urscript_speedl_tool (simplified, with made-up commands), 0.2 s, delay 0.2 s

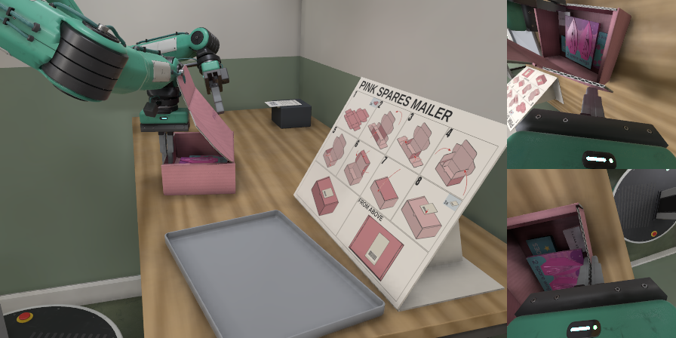R -212 377 1052, -1 100 0, -100 -1 -5, 3. L -95 302 1241, 23 80 -55, -3 57 82, 0. Base. Camera 436, 0 36 93, 100 0 0

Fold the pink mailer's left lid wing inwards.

right: speedl(in_tool([0.000, 0.002, -0.001, 0.00, 0.00, 0.00]), a=5)
right: rq_move(254)
left: speedl(in_tool([-0.103, 0.063, -0.053, 0.12, 0.55, 0.00]), a=5)
left: rq_move(220)
set_base([0.000, 0.000, 0.00])
